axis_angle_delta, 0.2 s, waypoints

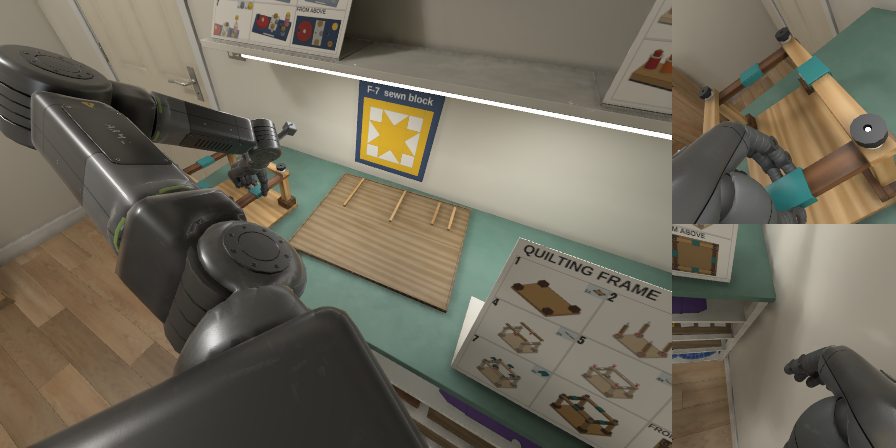R 277 -379 203, -25 5 -97, 95 -16 -26, 96, tips 15 -12 123, 21 106 124, 4 106 125, -13 107 122, -28 104 102. L 116 705 139, 7 3 -100, 44 -90 0, 27, tips 16 -25 124, 24 -66 125, 7 -67 124, -10 -43 56, -22 -42 51. Base. Head 62 46. Camera 27 67 618, 33 62 -72, 88 -47 0

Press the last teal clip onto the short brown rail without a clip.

right position: 0.0 0.2 0.1; rotation: -0.97 0.21 0.14 0.2
left position: 0.0 -0.2 -1.2; rotation: -0.82 0.45 -0.36 0.7; gripper: 1.1; thumb: 0.3 -3.1 -1.1; index: -0.3 1.7 -0.6; middle: -0.1 1.1 -0.4; ring: 0.0 0.0 0.0; little: 0.1 0.1 0.0
base: 0.0 0.0 0.0
